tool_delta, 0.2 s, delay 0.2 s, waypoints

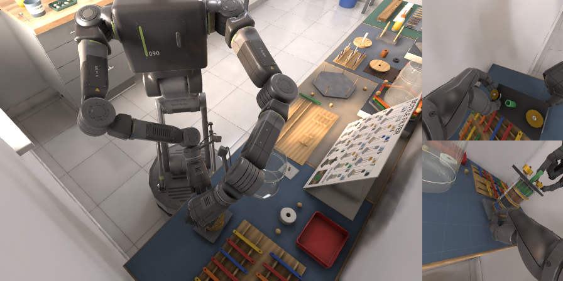R -35 883 433, 7 98 -19, 29 -20 -93, 0, tips 32 78 95, 29 110 121, 6 40 64, -10 37 59, -22 37 54. L -35 724 282, 0 100 0, 95 0 30, 29, tips 15 -25 124, 24 -68 125, 6 -69 125, -10 -39 64, -21 -39 59. Base. Camera 893, -1 79 61, 100 2 0

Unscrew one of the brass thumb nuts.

R499497505503500500500t500500500i500495501m500500501r500500500l500500501 L500500500500500540499t500500500i500499500m500500500r500500501l500500500 B501500500
